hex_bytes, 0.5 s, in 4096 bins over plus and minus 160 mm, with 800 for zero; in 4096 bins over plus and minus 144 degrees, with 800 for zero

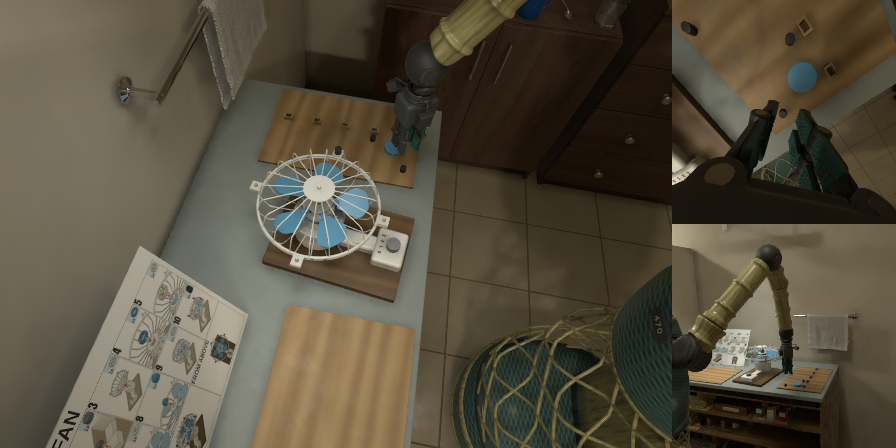R 203 829 719, -1 100 0, 91 1 42, 26. Base. Camera 939, 3 86 50, 100 -4 0

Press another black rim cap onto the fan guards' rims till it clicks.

80081A9CB7FE8007FFC48800800800
